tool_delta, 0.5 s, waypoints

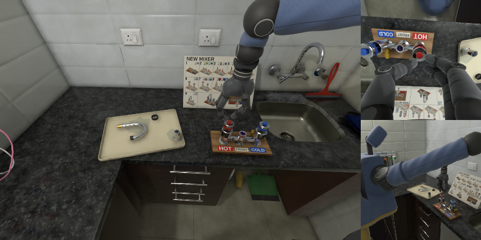R 207 440 485, -1 100 0, -100 -1 5, 16, tips 0 -20 176, 15 19 178, -15 19 178. Base. Head -6 44. Camera 619, 0 70 72, 100 0 0

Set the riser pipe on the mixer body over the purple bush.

R501569501501500424513t500493500i500506500m500507500 B500500500 E501500
